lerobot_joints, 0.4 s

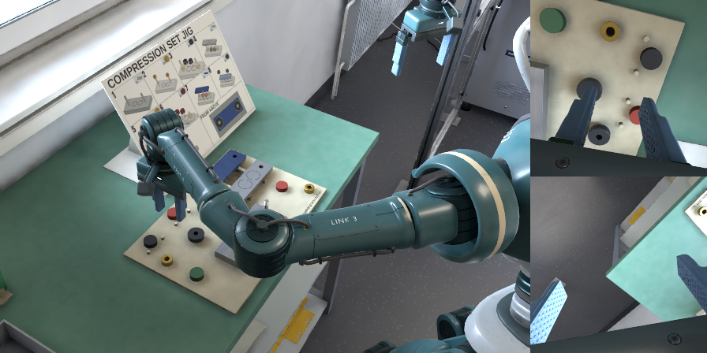R joints 125 9 -95 80 -56 97 -109, 416 17 326, 0 0 -100, 0 100 0, 110. L joints 64 79 -57 73 83 -97 -64, 413 590 107, -1 -1 -100, 83 56 -1, 43. Torso joints 395. Base. Camera -366 798 933, 65 -35 -67, -43 -90 5
{"right_j1.pos": 125.2, "right_j2.pos": 9.1, "right_j3.pos": -95.2, "right_j4.pos": 79.5, "right_j5.pos": -55.9, "right_j6.pos": 96.9, "right_j7.pos": -109.0, "right_grip.pos": 100, "left_j1.pos": 64.1, "left_j2.pos": 79.0, "left_j3.pos": -56.7, "left_j4.pos": 72.8, "left_j5.pos": 83.4, "left_j6.pos": -96.7, "left_j7.pos": -63.9, "left_grip.pos": 39, "t1.pos": 394.8, "forward.pos": 0.0, "left.pos": 0.0, "turn_left.pos": 0.0}

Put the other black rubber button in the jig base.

{"right_j1.pos": 125.3, "right_j2.pos": 9.1, "right_j3.pos": -95.1, "right_j4.pos": 79.5, "right_j5.pos": -55.9, "right_j6.pos": 96.9, "right_j7.pos": -109.0, "right_grip.pos": 100, "left_j1.pos": 63.2, "left_j2.pos": 73.5, "left_j3.pos": -57.1, "left_j4.pos": 57.9, "left_j5.pos": 79.7, "left_j6.pos": -92.4, "left_j7.pos": -73.9, "left_grip.pos": 39, "t1.pos": 394.7, "forward.pos": -0.1, "left.pos": 0.0, "turn_left.pos": 0.0}
